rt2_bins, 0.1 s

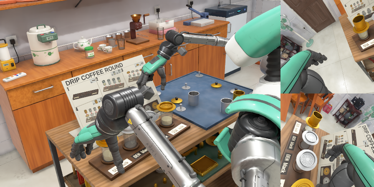R 525 -28 199, 2 0 -100, 53 85 1, 66, tips 15 6 125, 24 88 125, 6 87 125, -10 40 66, -21 39 59. L 350 447 243, 0 0 -100, -100 1 0, 96, tips 15 12 123, 21 -106 124, 4 -106 125, -13 -107 122, -28 -104 102. Base. Camera -84 818 685, 56 -70 -43, -80 -60 -7

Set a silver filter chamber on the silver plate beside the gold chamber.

0 126 109 128 128 128 128 79 128 128 128 128 128 128 128 128 128 128 128 128 128 128 128 128 128 128 128 128 128 0 128 128 128 128 128 128 128 128 128 128 128 128 128 128 128 128 128 128
